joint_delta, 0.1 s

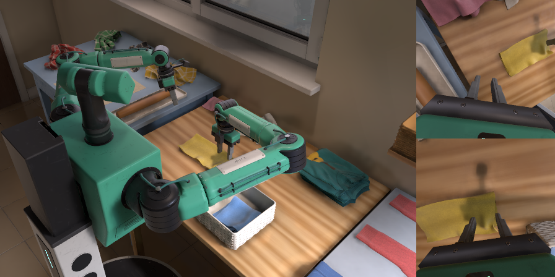R joints 95 19 -102 97 -86 79 -103, 554 -11 63, -1 0 -100, 0 -100 0, 45. L joints 93 64 -86 106 100 -82 8, 571 312 152, 9 -25 -96, -58 -80 16, 26. Torso joints 509. Base. Camera -336 -861 1114, 54 57 -62, 73 -69 0

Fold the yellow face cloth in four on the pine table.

R498497493502497493505500 L496481497454486505502500 T501
